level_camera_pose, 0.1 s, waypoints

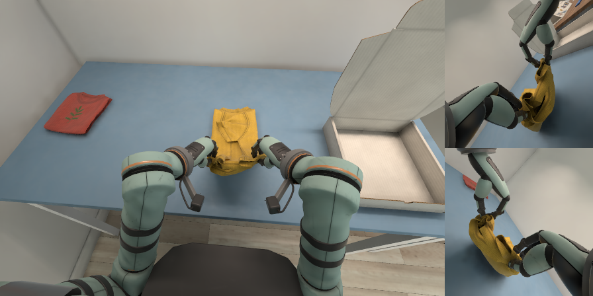R 88 410 244, -12 95 29, -37 -31 87, 2, tips 15 33 104, 22 47 105, 4 48 105. L -34 420 248, 15 96 25, -49 29 -82, 0, tips 14 -36 103, 15 -49 105, 3 -46 103. Base. Head 5 50. Camera 573, -1 83 56, 100 1 0
R522602311488595529463469587002t500500500i500500500m500500500 L491605312515596525451529418000t500500500i500500500m500500500 B500500500 E500500

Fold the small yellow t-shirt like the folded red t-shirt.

R522602314488595529463469587000t501524489i495485493m500492496 L491604316515596524450528418000t502480490i501518492m500505498 E501500
